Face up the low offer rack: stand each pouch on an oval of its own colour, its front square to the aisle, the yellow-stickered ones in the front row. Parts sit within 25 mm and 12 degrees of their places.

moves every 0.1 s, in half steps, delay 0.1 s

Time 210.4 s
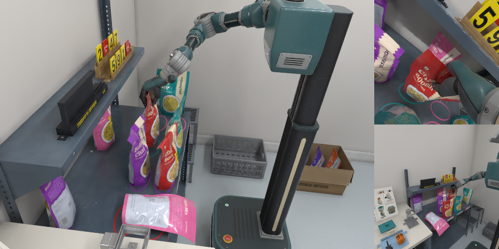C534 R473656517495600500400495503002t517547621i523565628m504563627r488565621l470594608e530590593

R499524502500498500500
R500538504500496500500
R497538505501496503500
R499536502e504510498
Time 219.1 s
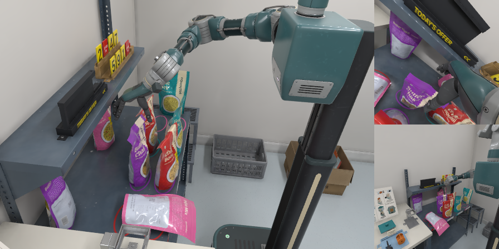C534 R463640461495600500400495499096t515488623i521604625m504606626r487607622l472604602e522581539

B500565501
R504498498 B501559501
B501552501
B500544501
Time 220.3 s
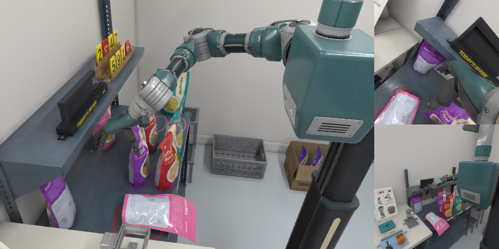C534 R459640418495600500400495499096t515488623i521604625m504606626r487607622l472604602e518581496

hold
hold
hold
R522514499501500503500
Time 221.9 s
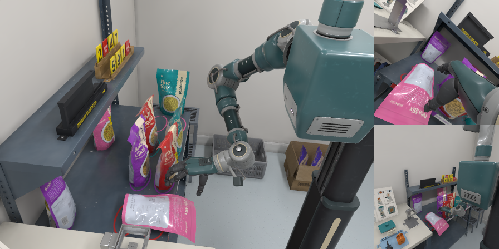C534 R512678419453588498412453496096t515488623i521604625m504606626r487607622l472604602e545616497

R557594502499498539500e582572454
R534596502499498532500e569562449
R522598502499500528500
R515596502500500526500
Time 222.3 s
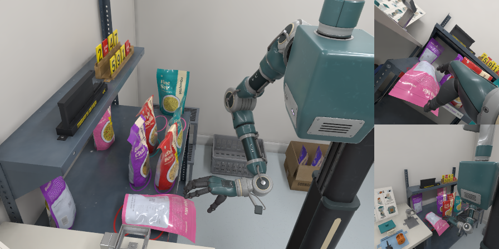C534 R524696419430571496429430497096t515488623i521604625m504606626r487607622l472604602e561631488

R511588502501500524500
R508570502500500519500
R506552501499500513500
R505528503
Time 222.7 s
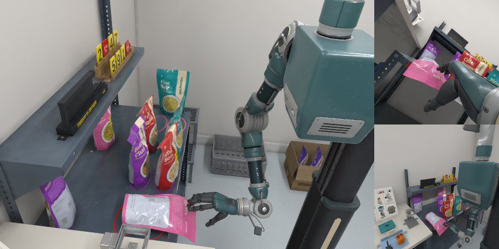C534 R525713419419558496442419497096t515488623i521604625m504606626r487607622l472604602e570641471

hold
hold
hold
hold
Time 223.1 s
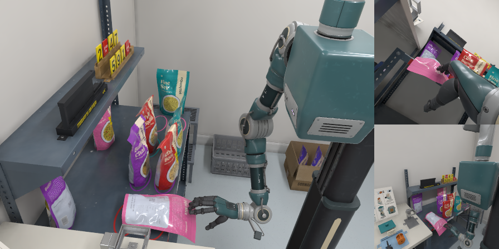C534 R526717420417556495444417498096t515488623i521604625m504606626r487607622l472604602e572642467

R499500497502500501500
hold
R495498497502502501500
R487494499
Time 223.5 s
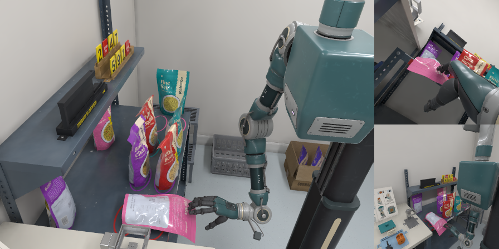C534 R526717419417556496444417497096t515488623i521604625m504606626r487607622l472604602e572642466

R476490497
R467488496
R463486496
R463486496501500503500
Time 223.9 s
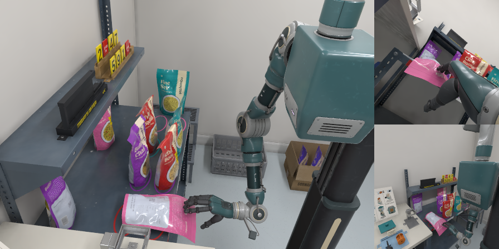C534 R521715419417556497445417497096t515488623i521604625m504606626r487607622l472604602e570642468

R463486496e473492502
R465488495
R473488495
R480492497
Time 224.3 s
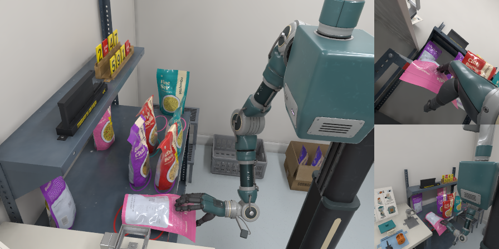C534 R513712419416555497446416497096t515488623i521604625m504606626r487607622l472604602e565640468

hold
hold
hold
Rt501507502i501500500m500497500r500496500l500498501
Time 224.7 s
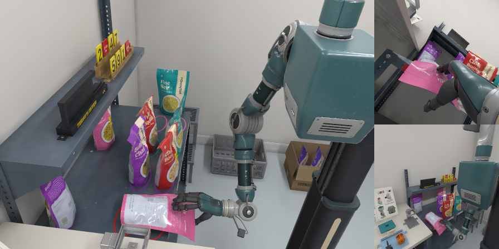C534 R511711419416554497446416497096t515488623i521604625m504606626r487607622l472604602e563640469

Rt499519502m500484501r500488502l500487506
Rt499531503i501486503m500483501r499483503l499489505
Rt499537500i502483503m499486501r498483502l499490504
Rt502537496i502483503m499488502r499483500l500494502
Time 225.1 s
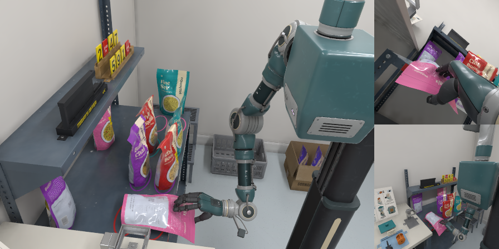C534 R511711419416554497446416497066t514512626i522593628m504592626r487592624l471593608e563640469

Rt504535492i500483501m500488501r501484499l501495501
Rt505528491i499483500m500488500r501484498l501496500
Ri499483499m500487499r501486498l501497500
Ri499485499m500487499l501496500
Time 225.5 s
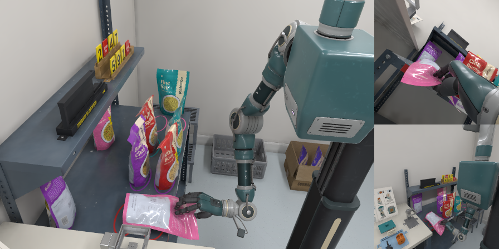C534 R511711418416554497446416497015t518550619i522578630m503582628r487572623l472586609e563640469

Ri499485499m500487499
Ri499485498m500487498
Ri499488499m501487498
Rm501487497
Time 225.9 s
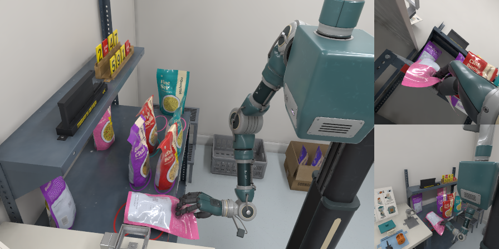C534 R511711418416554497446416497005t518552619i522571629m503573628r487566622l473583609e563640469

R503500499i499490498m501487497
R501490498500498496500i500492499m500488497
R497476498500498493500i500492499
R492458498498500487500i500489498
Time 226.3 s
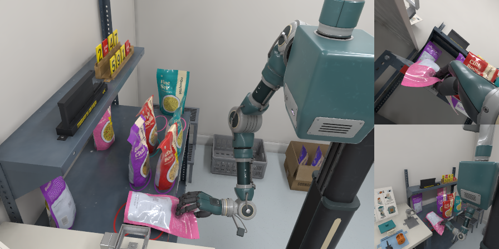C534 R511709418417555496445417496001t519552619i522569629m504568628r487565622l473583609e562639470

R485442498499500486500i499491498
R482430496499500483500e466460566
R476424497500500481500i499491498e464456562
R470422496500500477500i499489497e463452560
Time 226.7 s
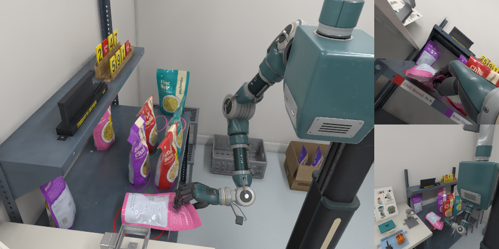C534 R508698418423564496436423497000t517550620i522565628m504564627r487565622l473583609e558633482

R460420497502502473500e465448556
R452418494501502468500e463444552
R446418493500500465500e460442546
R441420492501500463500e457440539
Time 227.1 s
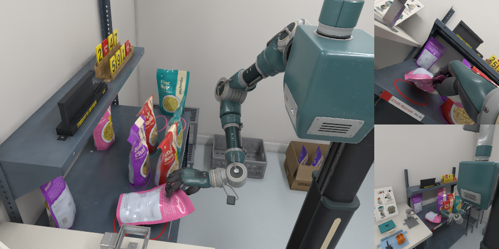C534 R500683418438579498421438497000t517549620i522563628m504563627r487565622l473583609e550623493

R438424495501500463500e453440530
R431430493500500465500t503509496e448440520
R426438494500500465500e446442511
R423442492499500467500e445442502
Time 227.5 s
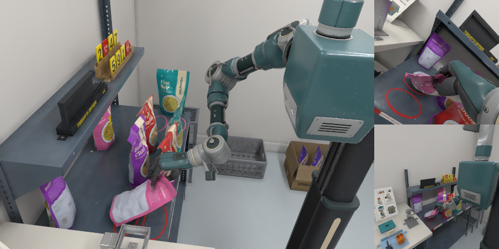C534 R488670418460592498408460496000t518550620i522564628m504562626r487565622l473583609e541611499

R422448494501500468500e445440497
R424456493502498466500
R427462493500496465500
R431470493499496467500
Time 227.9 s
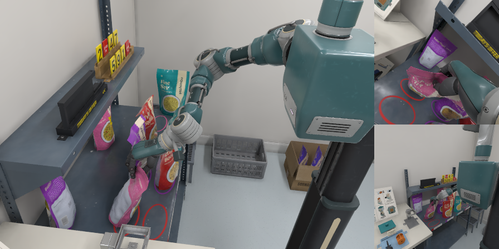C534 R473661417483599500402483494000t518551619i521565628m504562626r487565622l473583609e530600498

R436476494500494469500
R449482495501494475500
R463484496502496482500e471470482
R483490497
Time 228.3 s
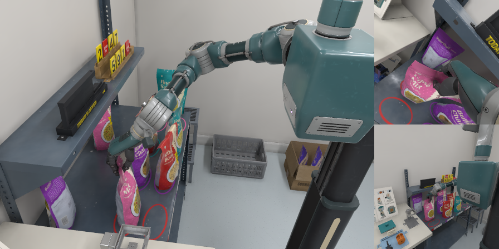C534 R462657416503600500401503490000t517551620i522564628m504562626r487565622l473583609e521592494

R495494497499500497500
hold
hold
hold
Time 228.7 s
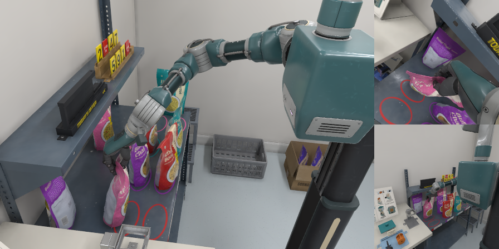C534 R460657416506600500401506490000t517550620i522564628m504562626r487565622l473583609e519590493

hold
hold
hold
hold
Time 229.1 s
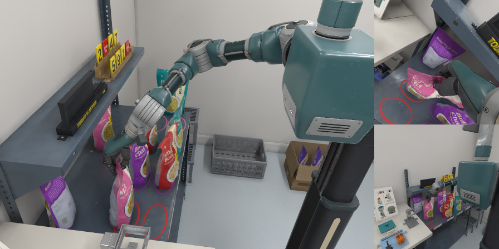C534 R460657416506600500401506490000t517550620i522563628m504562626r487565622l473583609e519590493

hold
hold
hold
hold
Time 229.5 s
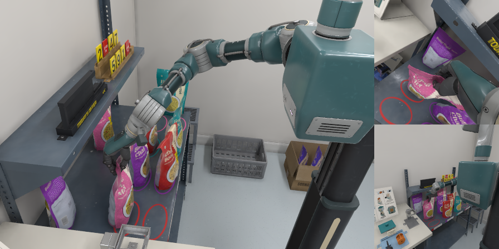C534 R460657416506600500401506490000t518550620i522563628m504562626r487565622l473583609e519590493

hold
hold
hold
hold
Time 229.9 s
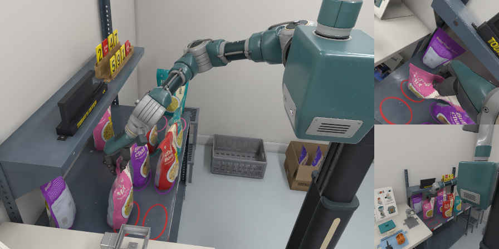C534 R460657416506600500401506490000t518550620i522563628m504561626r487565622l473583609e519590493

hold
hold
hold
hold
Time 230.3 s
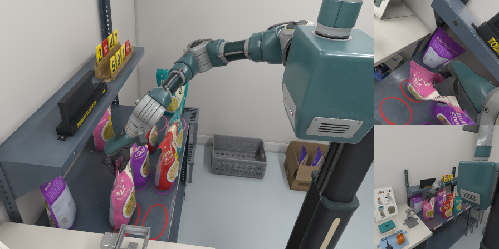C534 R460657416506600500401506490000t518550620i521563628m504561626r487565622l473583609e519590493

hold
hold
hold
hold
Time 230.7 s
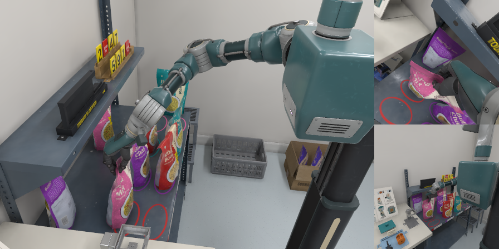C534 R460657416506600500401506490000t518550620i521563628m504561626r487565622l473583609e519590493

hold
hold
hold
hold
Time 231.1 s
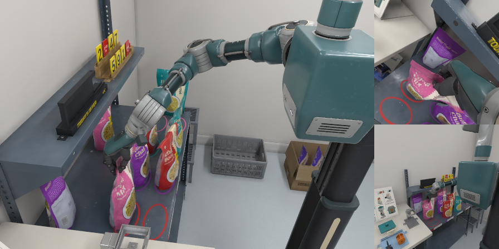C534 R460657416506600500401506490000t518550620i521563628m504561626r487565622l473583609e519590493

hold
R500500500501500503500
R497504501500500507500
R496508502501500510500
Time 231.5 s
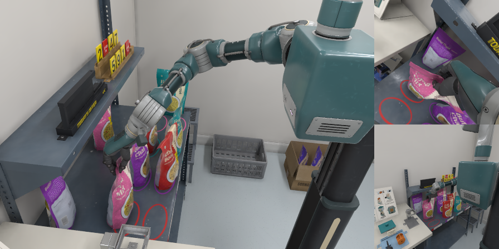C534 R460657416505600500401505490000t518550620i521563628m504561626r487565622l473583609e519590493

R499506502499500509500
R500502500
R501500498501500503500
hold
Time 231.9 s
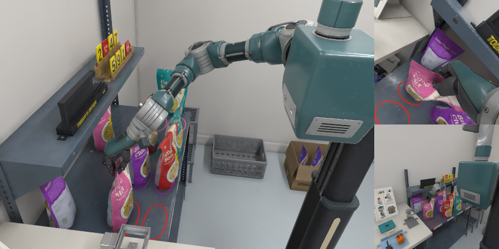C534 R459659417500600500400500490000t518550620i521563628m504561626r487565622l473583609e521592493

hold
hold
R501496498499500502500t496482504i500497497m500499499r500496500l500484500
R501496498498500503500t496472504i499504497m500505499r500501500l500486500
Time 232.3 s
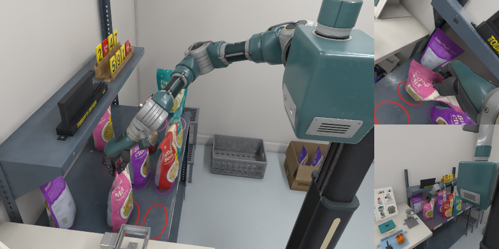C534 R459659417500600500400500490000t518549620i521562627m504561626r487565622l473582609e521592493

R503496499499500506500t496465503i499512497m500512499r500508500l500495500
R504500500t499477500i500518499m500515500r501510500l500509500
R503512499500506504500t501486500i500517501m500517501r500515500l501512500
R500524500500512504500t501489500i500516501m500517500r500517500l500517499
